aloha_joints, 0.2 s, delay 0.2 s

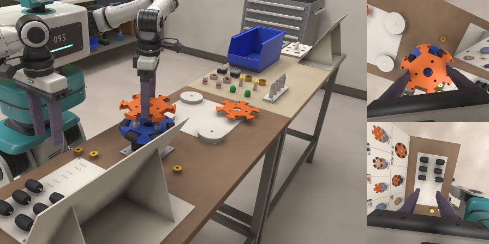R joints 105 62 -82 119 -73 105 -27, 370 -265 1053, 0 0 -100, -100 6 0, 55. L joints 114 19 -101 90 -68 88 -85, 451 50 1034, 0 0 -100, 44 -90 0, 115. Torso joints 358. Base. Camera 1008 -764 1520, -41 78 -48, 87 49 6
[1.981, 0.331, -1.755, 1.577, -1.179, 1.529, -1.484, 0.90, 1.833, 1.077, -1.427, 2.071, -1.274, 1.832, -0.466, 0.43, 0.358, 0.000, 0.000, 0.000]

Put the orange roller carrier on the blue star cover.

[1.964, 0.332, -1.764, 1.587, -1.196, 1.511, -1.469, 0.82, 1.833, 1.078, -1.427, 2.071, -1.274, 1.831, -0.466, 0.43, 0.358, 0.000, 0.000, 0.000]
